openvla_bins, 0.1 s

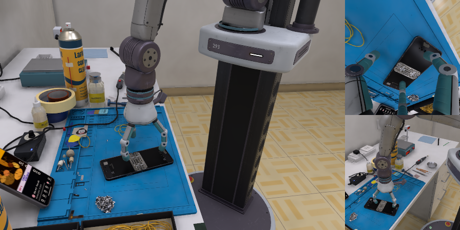R -78 74 675, -5 87 49, 46 45 -76, 91, tips 0 -54 123, 44 25 123, -46 26 123. Camera 431, 5 -87 -49

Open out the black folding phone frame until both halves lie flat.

133 112 123 128 128 128 219 128 126 128 131 130 128 126 129 128
